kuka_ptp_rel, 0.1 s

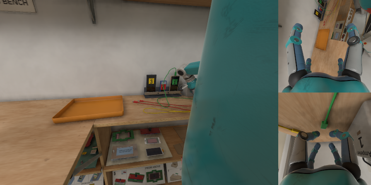R joints -16 72 12 64 43 -99 76, 94 -822 49, -57 -29 -77, -17 -87 45, 38, tips 0 -26 123, 25 0 123, 0 26 124, -26 0 123. L joints 73 45 -20 122 -77 76 -89, 343 41 443, 6 -83 -55, -100 -2 -9, 126, tips 0 73 123, 73 0 123, 0 -73 123, -73 0 123. Torso joints 467. Base. Head -57 20. Camera 126 -78 281, 51 -79 -34, -84 -54 0

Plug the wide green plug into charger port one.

R: PTP_REL {A1 0.98, A2 -0.51, A3 -0.70, A4 -0.92, A5 -0.43, A6 0.23, A7 0.25}
R: GRIP(38.1)
